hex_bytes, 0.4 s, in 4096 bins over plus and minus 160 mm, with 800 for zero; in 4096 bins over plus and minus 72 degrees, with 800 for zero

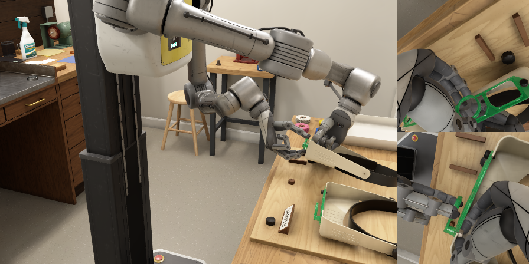R 319 494 1002, -72 35 -60, 11 91 40, 0, tips 18 40 122, 18 64 124, 7 47 74, -11 44 65. L 306 501 1047, 91 11 -40, 23 -94 26, 29, tips 15 -27 134, 25 -73 135, 8 -71 135, -11 -47 60. Base. Camera 1466, 0 40 91, 100 0 0

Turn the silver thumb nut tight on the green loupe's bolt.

7FC801800800800800FFF8027DF80A7FA83181680080080080080080078392A7F77A880EDA3DEA800800800800800800800800800800800800800800800
